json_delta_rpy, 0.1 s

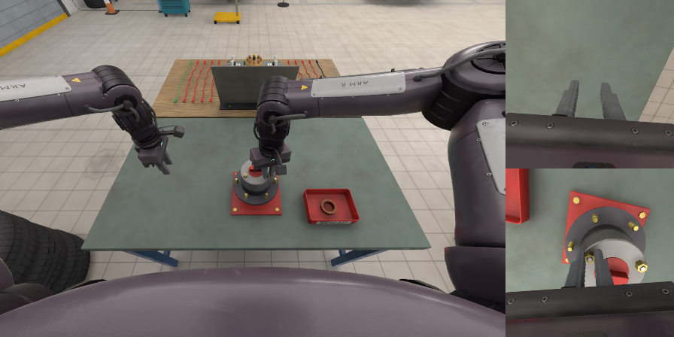R 456 -51 181, -1 0 -100, -29 96 0, 12. L 479 287 193, 0 0 -100, -100 -9 0, 30. Base. Head 0 55. Camera 128 1 686, 57 0 -82, 0 -100 0

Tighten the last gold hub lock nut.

{"right": {"grip": 0.25}}
